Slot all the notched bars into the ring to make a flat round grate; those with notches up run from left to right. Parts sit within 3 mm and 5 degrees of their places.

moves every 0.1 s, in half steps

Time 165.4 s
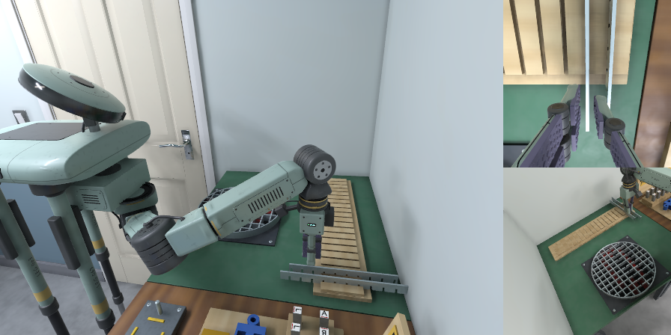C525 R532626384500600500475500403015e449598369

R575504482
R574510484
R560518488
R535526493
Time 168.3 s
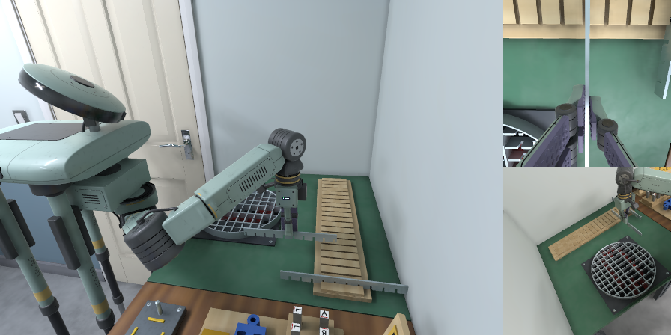C525 R520623408501600499476500403003e444594367

R415500580
R412500583e474480497
R412500583
R415500580502502501500
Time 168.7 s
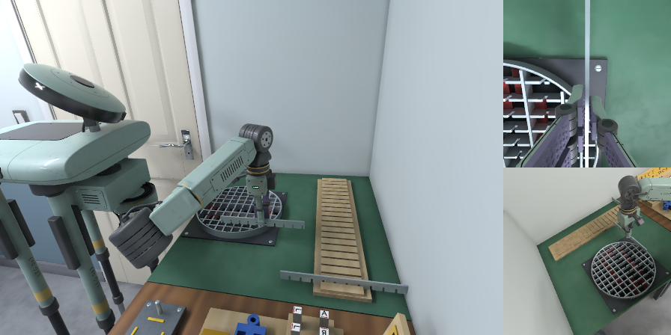C525 R499623427501600499476500403003e439591366

R420500574
R425500570
R437500559
R450502547e498480512
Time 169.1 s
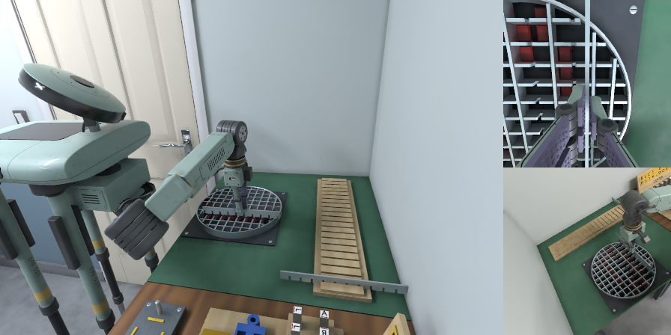C525 R485623441501600499475500403003e438587368

R467508533
R480512520
hold
R499502502
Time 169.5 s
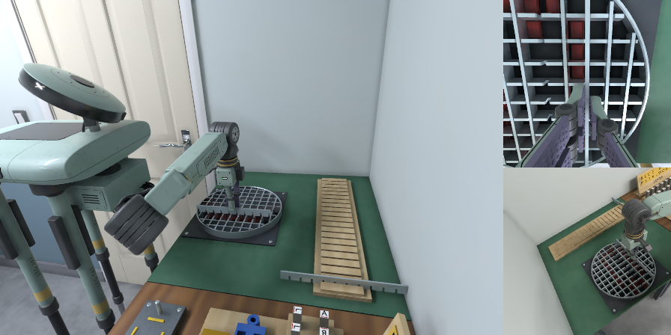C525 R479625447500600500475500403003e438585369

hold
hold
R502508501
R502516501499500502500
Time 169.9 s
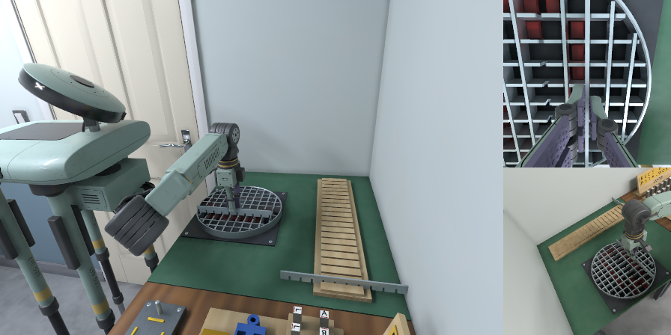C525 R479627447500600500475500403003e438585369

R500522500
R500522500
R500516500
R500512500
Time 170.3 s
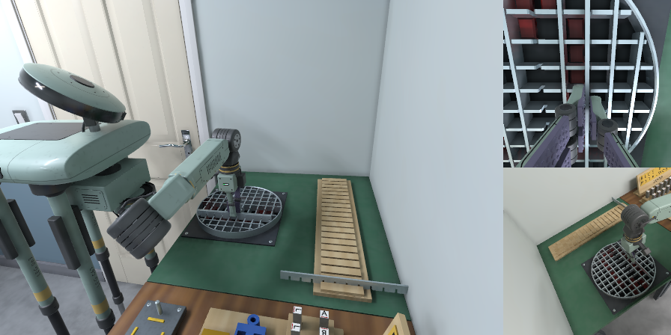C525 R479631447500600500475499403003e439587368

R500510500
R500508500500500500510
R500504500500500500506
hold
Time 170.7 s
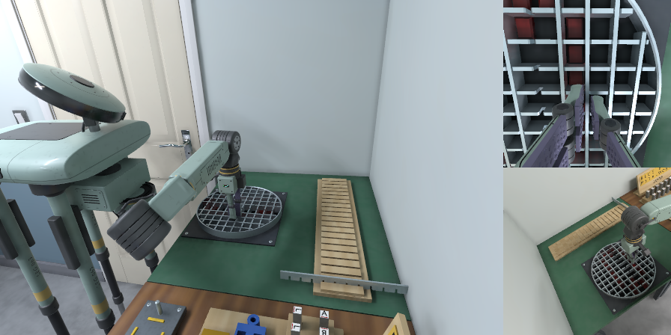C525 R479632447500600499475499403011e439587368

hold
hold
hold
R501482498
R506464492
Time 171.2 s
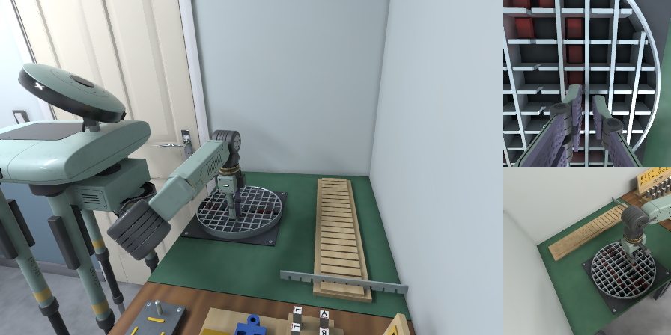C525 R479631447500600500475499403012e439587368

R523460467e487498494
R540470437500500500503e480512483
R552486416500500500503e481526476
R560496407e484532476
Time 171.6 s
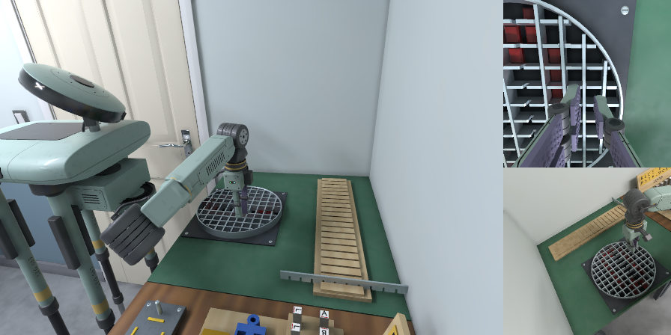C525 R487624435500600500475500403015e435590365

R561502405e490530481
R563502404e493528484
R563502404e493518489
R564502402e486492498
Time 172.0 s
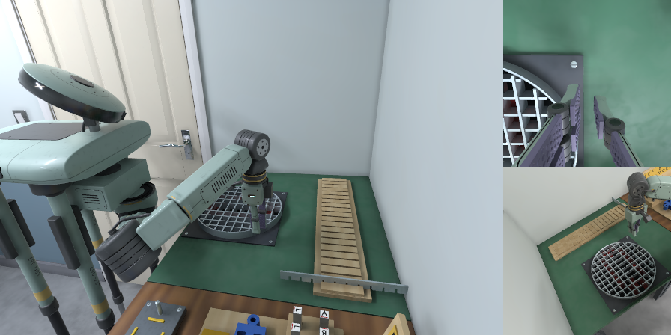C525 R500624414499600501475500403015e434595362

R563502404e490488502
R563502404e506500502
R560502410498498499500e517510501
R555502419e520508504
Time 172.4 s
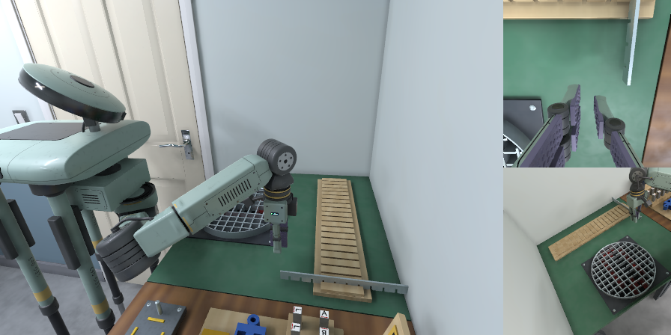C525 R513625393499600501476500403015e434595362

R545502434
R538502446
R527504462
R516506477
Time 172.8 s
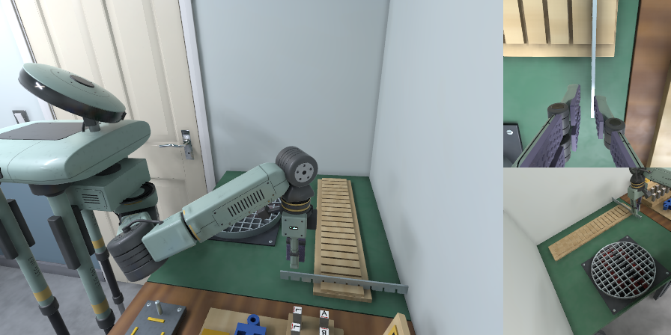C525 R520625381499600500476500403015e438596363

R509506489
hold
R500500500
hold
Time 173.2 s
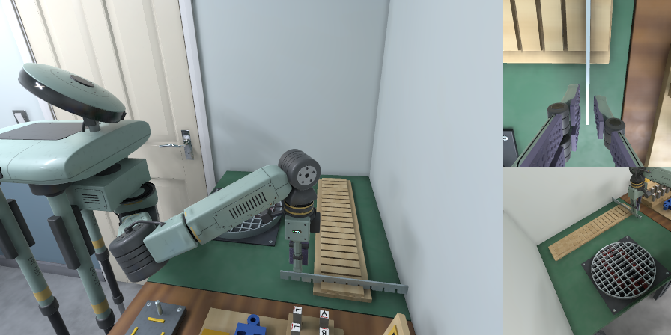C525 R521626379500600500476500403015e439597363

R504500498
R525500495
R549500489
R574500484
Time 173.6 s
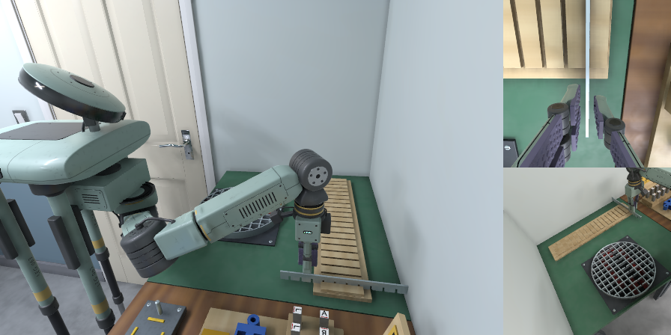C525 R527626378500600500476500403015e443597366

R588502480
R585508480500500497500
R571516484
R543526489
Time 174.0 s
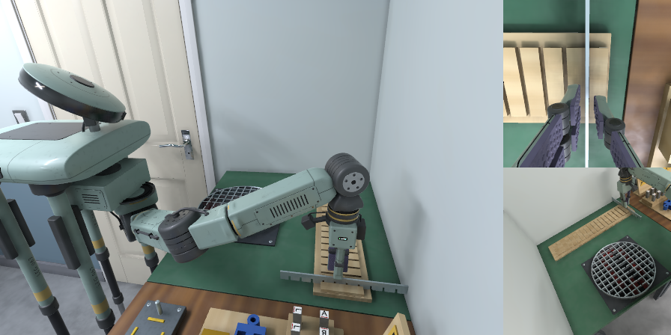C525 R545628374500600501476501403015e459598376

R517530496
R504522498
R501510498
hold
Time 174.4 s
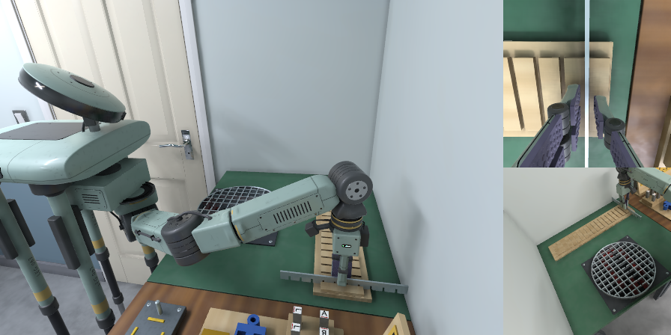C525 R546632373500600500476500403015e460600376

hold
hold
R500500503500500500485
hold
R500500500
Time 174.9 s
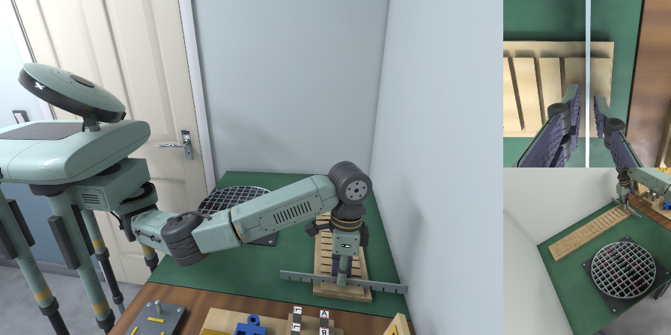C525 R546632373501600500476500403015e460600375

hold
hold
hold
hold
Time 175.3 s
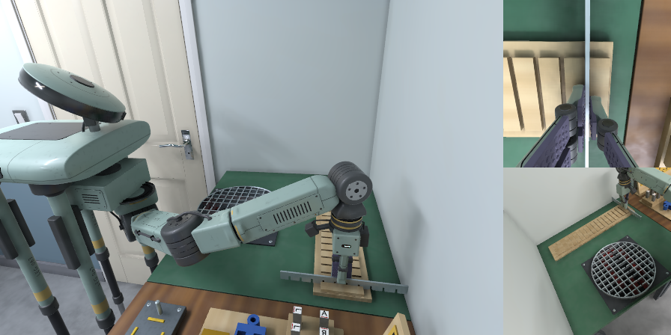C525 R546632373501600500476500403004e460600375

hold
hold
hold
hold
hold
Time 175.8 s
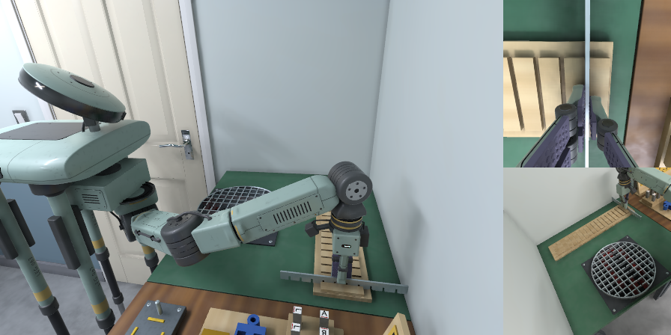C525 R546632373501600500476500403004e460600375

R500484500
R499466502
R493452512
R482450524
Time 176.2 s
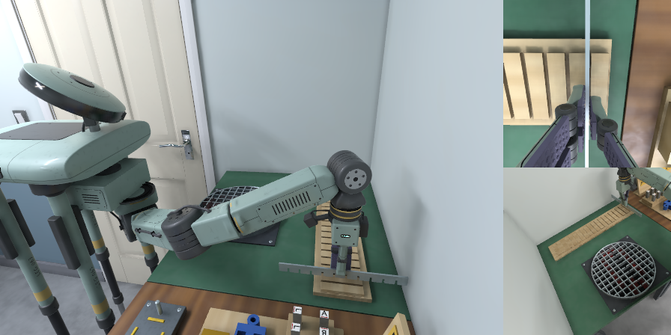C525 R545625375501600500476500403004e460597377

R461466553
R439484579
R425494596
R423498600
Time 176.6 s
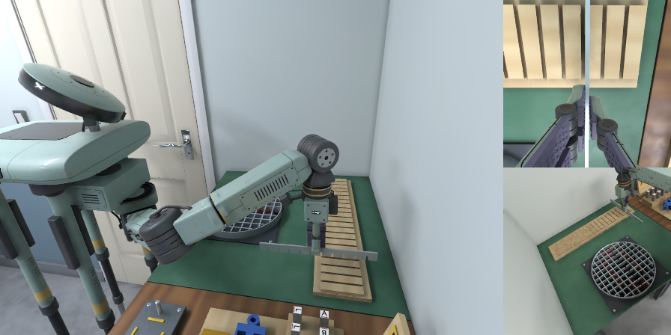C525 R532622392501600499476499403004e451594372

R421500603
R421500603
R421500603
R422500605e482482500
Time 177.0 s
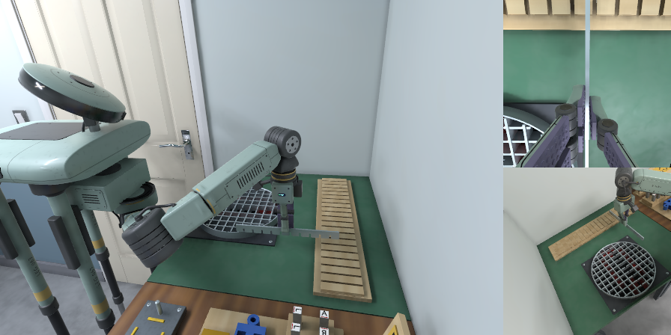C525 R516622414501600499476500403004e445593368

R421500603
R420500605
R421500606
R422500605
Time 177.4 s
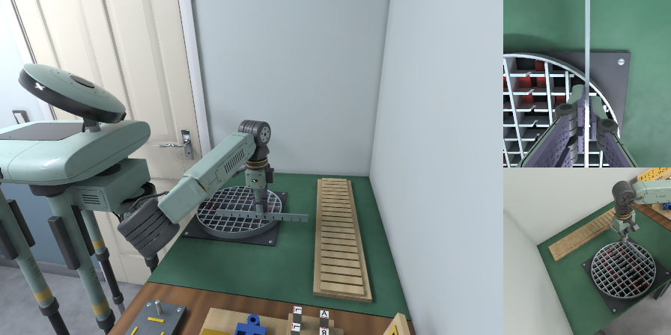C525 R499623437501600499476499403004e443588370

R426500597e522484521
R430500593502502501500e535496524
R440500580
R453502565e532498524
